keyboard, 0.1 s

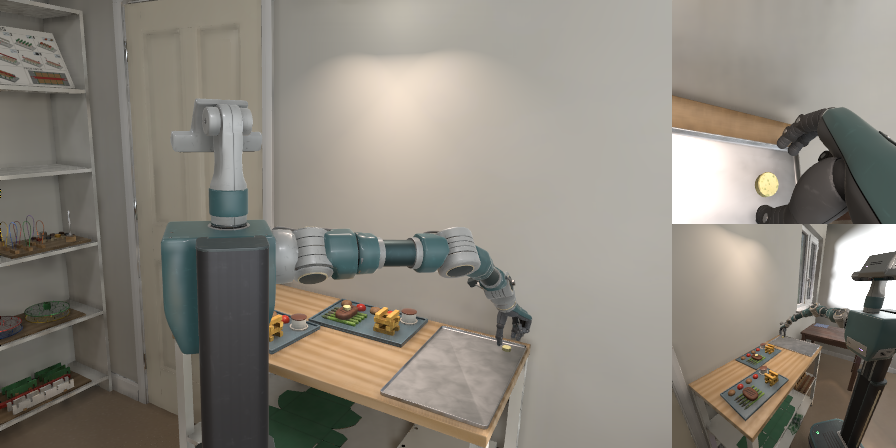R 536 649 1392, -1 100 3, 82 -1 57, 61, tips 15 9 124, 23 85 125, 7 85 126, -10 40 66, -22 39 59. Base. Camera 691, 1 22 98, 100 -3 0

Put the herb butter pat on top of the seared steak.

-
